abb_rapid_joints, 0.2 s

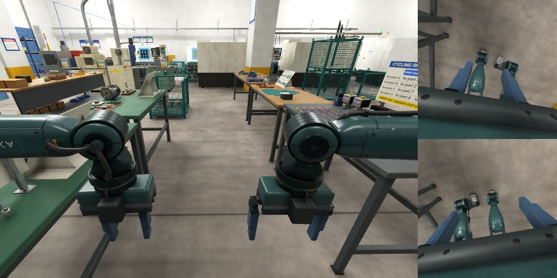R joints 115 44 -104 122 108 -84 75, 361 -145 208, 0 1 -100, 0 -100 -1, 110. L joints 117 45 -105 123 -71 85 79, 358 154 212, -1 0 -100, 8 -100 0, 53. Torso joints 388. Base. Head 0 26. Camera 122 0 528, 90 0 -43, 0 -100 0
T_ROB_R: MoveAbsJ [115.4,44.0,-103.7,122.4,107.7,-83.9,75.3], vmax, fine, tool0;
T_ROB_R: g_MoveTo 110.0;
T_ROB_L: MoveAbsJ [116.9,45.3,-104.6,122.8,-71.3,84.6,78.6], vmax, fine, tool0;
T_ROB_L: g_MoveTo 53.4;
Set_torso [388.4];
Set_base [0.0,0.0,0.0];
Set_head [0.0,25.7];

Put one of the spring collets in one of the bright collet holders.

T_ROB_R: MoveAbsJ [115.3,43.9,-103.8,122.0,107.7,-83.9,75.1], vmax, fine, tool0;
T_ROB_L: MoveAbsJ [116.8,45.3,-104.6,122.5,-71.4,84.5,78.4], vmax, fine, tool0;
Set_base [4.3,-1.5,0.7];
Set_head [-0.1,25.7];
